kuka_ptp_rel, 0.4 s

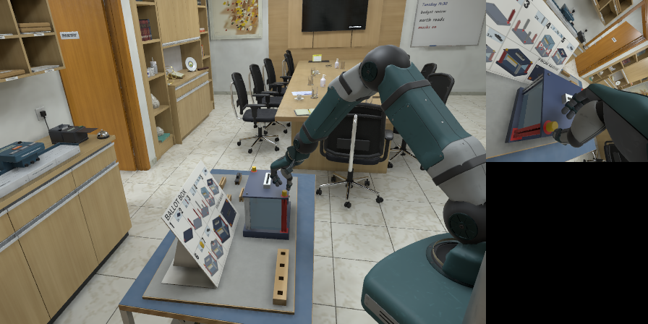R joints -1 41 99 1 -18, 684 20 240, 6 -19 -98, 96 27 1, 32, tips 15 23 124, 21 70 125, 4 70 125. Torso joints 817. Base. Camera -196 587 807, 83 -39 -41, -44 -90 -4

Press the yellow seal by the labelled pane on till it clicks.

PTP_REL {A1 0.64, A2 1.15, A3 -2.35, A4 2.24, A5 8.94}
GRIP(31.8)
